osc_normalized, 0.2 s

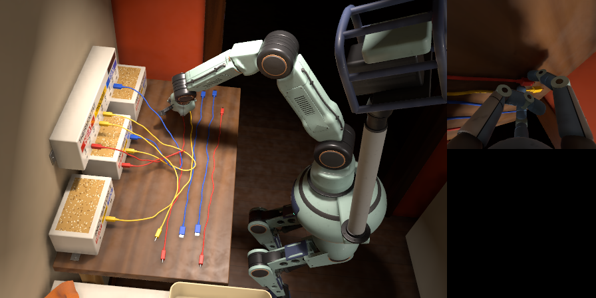R 479 -246 10, 8 -50 -86, 14 -85 50, 30, tips 0 28 102, 18 10 147, -17 9 146. Base. Camera 345 938 1129, -2 -67 -74, -100 -5 7

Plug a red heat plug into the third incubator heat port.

[0.000, 0.000, 0.000, 0.000, 0.000, 0.000, 0.55, 0.000, 0.001, 0.006, -0.006, 0.008, -0.001, -0.024, 0.020, 0.005, 0.000, 0.000, 0.000]
